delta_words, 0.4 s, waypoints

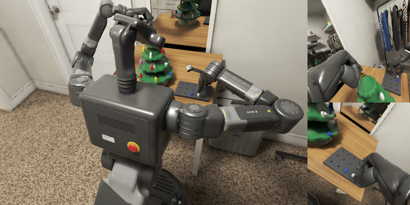R 191 728 826, -17 98 4, 23 0 97, 13, tips 15 27 124, 15 67 125, 7 43 74, -10 40 66, -22 39 59. L -44 461 992, 56 81 -15, -79 47 -40, 0, tips 21 -44 80, 18 -47 124, 6 -44 74, -10 -40 66, -22 -39 60. Base. Camera 1596, -5 70 71, 100 7 0

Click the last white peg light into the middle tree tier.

R right 1 down 14 near 1 tipaway 0 open 1t500500500i501499500m500500500r500501499l500500500 L left 1 away 1 tipaway 0t499500500i500500500m500500500r500500500l500500500 B500500499
